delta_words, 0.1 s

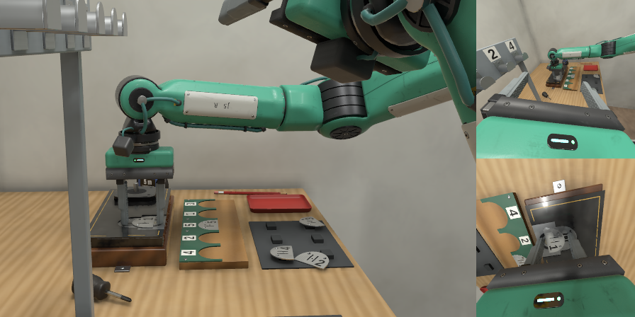R -164 298 908, 0 100 0, -100 0 -7, 50. L 47 -6 494, -40 15 90, 87 36 33, 110. Camera 356, 0 21 98, 100 -1 0

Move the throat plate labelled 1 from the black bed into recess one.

R right 1 down 1 tipaway 0 close 22 L right 0 tipaway 0
